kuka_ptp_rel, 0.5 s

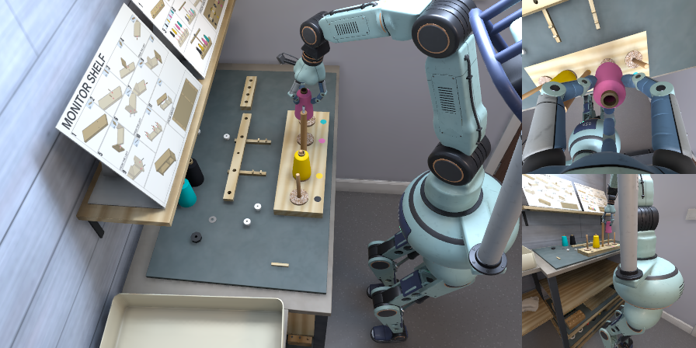R joints 37 7 107 9 52 98, 374 -263 1098, 15 -6 -99, -76 -65 -7, 41, tips 0 -28 146, 25 14 146, -25 14 146. Torso joints 283. Base. Camera 374 771 2053, 10 -61 -79, -100 -6 -8

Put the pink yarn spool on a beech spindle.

PTP_REL {A1 -0.47, A2 3.09, A3 4.34, A4 0.94, A5 -7.41, A6 -1.05}
GRIP(26.5)
